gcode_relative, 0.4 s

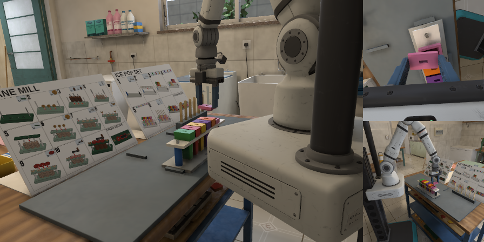R 472 -34 974, 1 0 -100, -95 -31 -1, 53. Base. Camera -287 516 1171, 83 -49 -26, -52 -86 -5

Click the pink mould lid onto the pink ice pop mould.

G91 G1 X-14.6 Y-1.6 Z-6.4 A-0.3 B0.4 C8.4 S44.0
